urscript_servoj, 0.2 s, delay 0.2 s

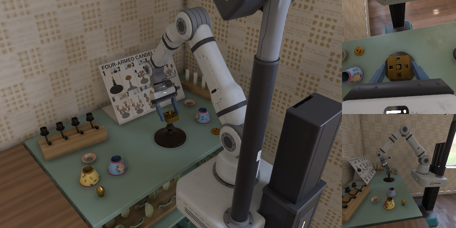R joints 6 38 103 -1 69 -2, 482 -48 123, -50 3 -87, 6 100 0, 70. Torso joints 478. Base. Camera -419 694 928, 64 -53 -56, -64 -77 -1
servoj([0.1007, 0.6591, 1.8036, -0.0233, 1.2032, -0.0307])
rq_move(93)
set_torso([0.478])
set_base([0.000, 0.000, 0.0000])

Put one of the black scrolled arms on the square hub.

servoj([0.1006, 0.6527, 1.7818, -0.0231, 1.2305, -0.0312])
